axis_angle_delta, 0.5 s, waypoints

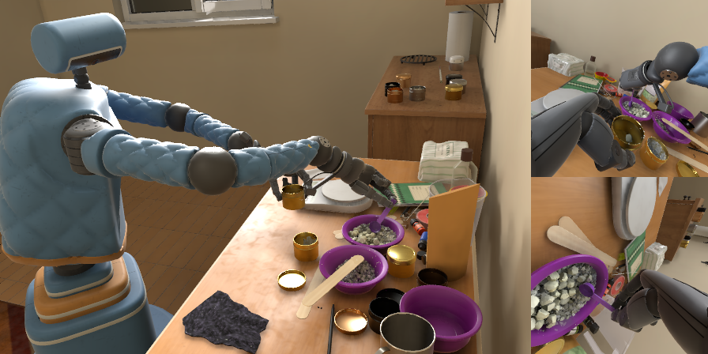R 750 -508 107, 40 -79 -47, 73 59 -36, 0, tips 17 40 123, 24 53 124, 6 53 124, -14 42 56. L 580 -332 105, -19 -81 -55, -97 23 0, 52, tips 17 -10 124, 27 -80 124, 6 -78 124, -14 -43 57. Camera 119 -1286 667, 34 84 -43, 91 -41 -9

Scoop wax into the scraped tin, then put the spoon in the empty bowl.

right position: -1.0 -0.7 -0.8; rotation: -0.55 0.84 0.01 6.5; thumb: 0.3 1.7 -0.7; index: -0.1 -0.9 -0.4; middle: 0.0 -0.7 -0.3; ring: 0.0 0.0 0.0
left position: 0.0 0.0 0.0; rotation: -0.02 0.01 1.00 0.5; gripper: 3.8; thumb: 0.1 -1.4 -0.1; index: -0.1 0.7 -0.1; middle: 0.0 0.6 -0.1; ring: 0.0 0.1 0.0
